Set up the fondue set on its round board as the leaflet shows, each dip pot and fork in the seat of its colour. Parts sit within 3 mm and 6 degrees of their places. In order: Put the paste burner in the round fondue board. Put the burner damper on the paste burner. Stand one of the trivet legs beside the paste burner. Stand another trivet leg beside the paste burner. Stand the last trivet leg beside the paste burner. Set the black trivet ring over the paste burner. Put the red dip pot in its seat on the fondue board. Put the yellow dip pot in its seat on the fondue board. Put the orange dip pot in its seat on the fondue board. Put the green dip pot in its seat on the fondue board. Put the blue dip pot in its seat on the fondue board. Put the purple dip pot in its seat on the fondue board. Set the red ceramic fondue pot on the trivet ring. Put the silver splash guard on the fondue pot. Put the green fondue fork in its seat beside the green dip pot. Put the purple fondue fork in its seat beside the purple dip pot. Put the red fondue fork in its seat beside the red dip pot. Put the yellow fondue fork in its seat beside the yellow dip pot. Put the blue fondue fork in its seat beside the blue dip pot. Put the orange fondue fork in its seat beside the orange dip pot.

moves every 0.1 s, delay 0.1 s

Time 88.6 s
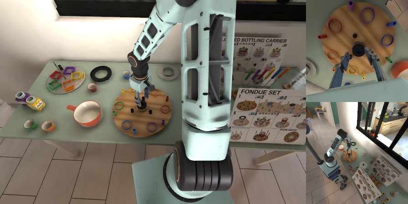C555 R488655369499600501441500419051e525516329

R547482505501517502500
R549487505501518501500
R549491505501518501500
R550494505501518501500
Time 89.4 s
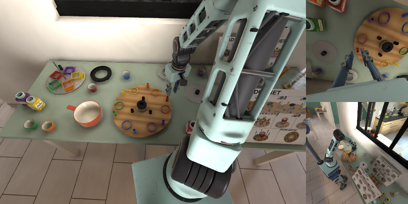C554 R529644373496600507409499458030e543507313

R550496506502519500500
R551496506502519500500e517501494
R550497505502518500500
R551497505502518499500
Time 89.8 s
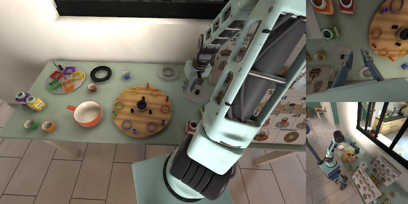C554 R551643376497599511401499484030e550507311

R550496505502518499500
R550496506503518499500
R549497505503518499500
R550497505502518499500
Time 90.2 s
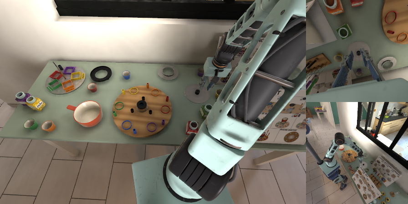C554 R573641378501599514401499512030e556508310

R551496505502518499500
R551496506502518498500
R551496506502518498500
R550497505502518498500
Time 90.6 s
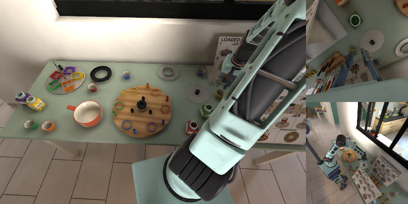C554 R595640381506599516408500538030e562512311

R552498505503519498500
R551499505503519498500
R550501506502518498500e516516510
R551504506501518497500e517519512
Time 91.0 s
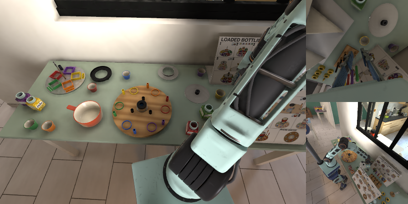C554 R620639383513598516424499565030e570519316

R549510505501516497500e517522514
R546515504502514498500e517525515
R535520503502510498500e515524513
R524522503501505498500
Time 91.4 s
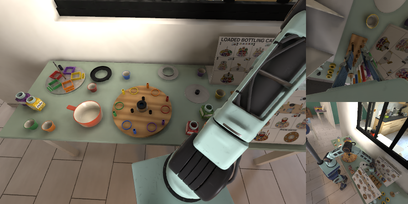C554 R639643385518597514439500579030e576527321

R512520502
R504514501500501499500
R500507500
hold
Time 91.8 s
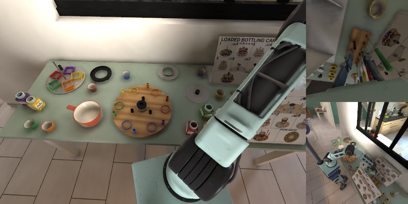C554 R645651386520597514443500582030e580534324

hold
hold
R500500500
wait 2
R501505497
R501511494
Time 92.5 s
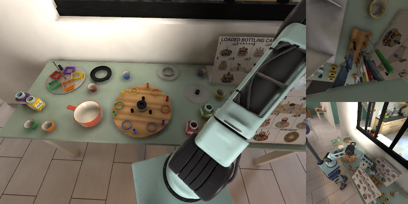C554 R645651386521597514443500582030e580534325

R501518494
R501520498
R500516500
R500510500
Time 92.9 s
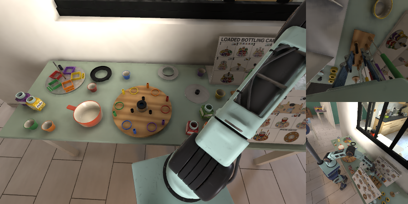C554 R646658384520597514443500582030e582537325

hold
R500502500
hold
R500500500500500500470
hold
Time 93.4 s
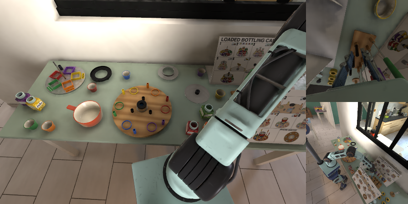C554 R646661384521597514443500582030e582538326

hold
hold
hold
hold
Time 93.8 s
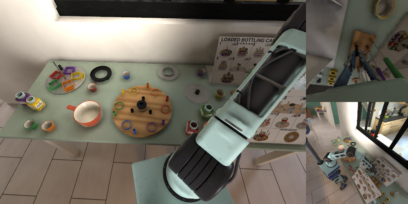C554 R646660384521597514443500582011e582538326

R500493500
R500481500
R494470500500499500500
R486463500
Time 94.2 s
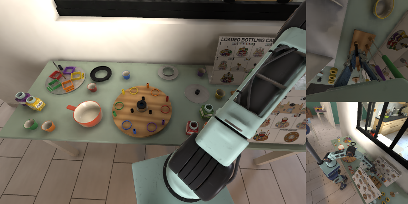C555 R646657384521597514443500582011e581536325

R473466500500497500500
R461473500500495500500
R451483500500494501500
R449490500499494501500
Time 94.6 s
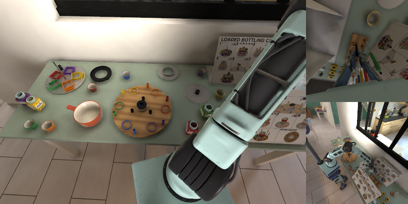C554 R635643384521597515440500580011e572524321

R448495500499493501500
R447497500500493501500
R447499500500493500500
R447500500499492500500
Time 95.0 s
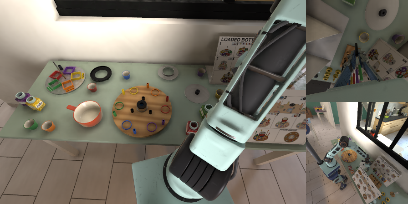C554 R612640384518597517432500573011e561515317

R447501500499492501500
R446502500500493501500
R446502499500493501500e481491495
R447501500500493501500
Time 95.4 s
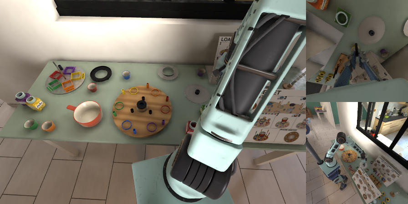C554 R589641384517597519424500565011e550510316

R447501500500493501500
R446501500500493501500
R446501500500492500500
R448501500499492500500
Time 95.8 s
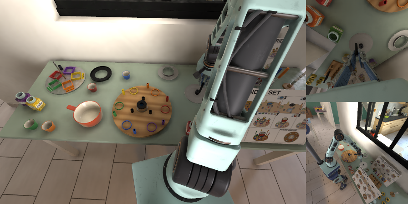C554 R566641384514597521418500557011e540507314

R447502500499493501500
R448501500500493501500
R447501500500493501500
R447501500500493500500
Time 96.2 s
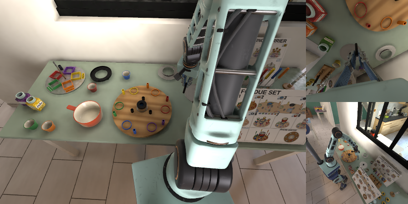C555 R543642383512597522412500547011e530505313

R446502500500492500500
R447502500500492501500
R448502500500493501500
R447503500500493501500
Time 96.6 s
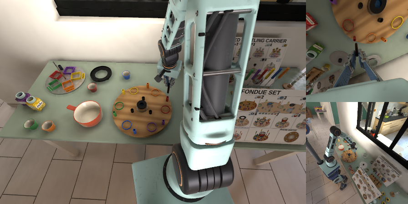C554 R520642383509597523407500537011e520506313

R447505500500493500500
R450507500500494500500
R455510500500495501500e481509508
R463512500500497501500e483510509
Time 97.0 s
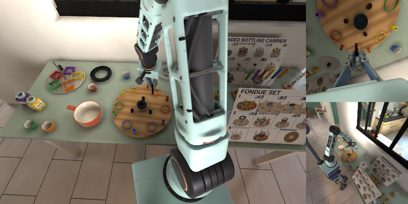C554 R497645383507597524404500528011e510508314

R476512500e486509507
R487511500e490507506
R495508500e495504505
Re499501502
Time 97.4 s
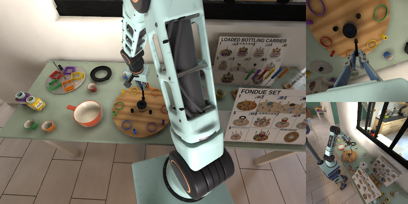C554 R486650383506597524403500526011e504512318

hold
R500500500
hold
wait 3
R501503500
